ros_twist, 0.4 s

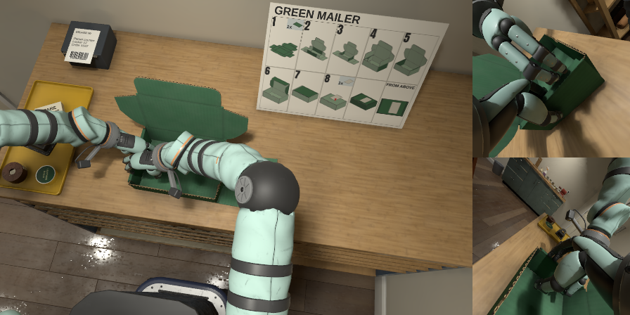R 459 64 80, -3 16 -99, 8 98 15, 49, tips 13 8 104, 18 69 105, 4 70 105. L 524 97 38, 14 1 -99, -6 100 0, 9, tips 14 -29 104, 18 -50 105, 4 -51 106. Base. Camera 214 -200 950, 34 5 -94, 14 -99 0

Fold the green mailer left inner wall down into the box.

right_twist: {linear: {x: 0.000, y: 0.000, z: 0.000}, angular: {x: 0.00, y: 0.00, z: 0.00}}
right_gripper: {position: 0.045}
right_thumb: {thumb_x: 0.000, thumb_y: 0.000, thumb_z: 0.000}
right_index: {index_x: 0.000, index_y: 0.007, index_z: 0.001}
right_middle: {middle_x: -0.001, middle_y: 0.005, middle_z: 0.001}
left_twist: {linear: {x: 0.000, y: 0.000, z: 0.000}, angular: {x: 0.00, y: 0.00, z: 0.00}}
left_gripper: {position: 0.000}
left_thumb: {thumb_x: -0.001, thumb_y: -0.007, thumb_z: -0.001}
left_index: {index_x: -0.002, index_y: 0.006, index_z: 0.001}
left_middle: {middle_x: 0.000, middle_y: 0.004, middle_z: -0.002}
cmd_vel: {linear: {x: 0.000, y: 0.000}, angular: {z: 0.000}}
